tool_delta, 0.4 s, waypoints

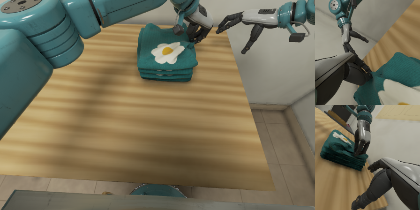R 270 333 468, -29 95 15, -76 -32 57, 96, tips 15 -12 123, 21 106 124, 4 106 125. L 124 325 460, -10 95 30, -97 -3 -23, 0, tips 17 -48 121, 21 -57 126, 4 -45 120. Base. Camera 1220, 0 86 51, 100 0 0

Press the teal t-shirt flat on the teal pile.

R500500500t500500500i500500500m500500500 L500500502t504471483i498528486m501502499 B500500500
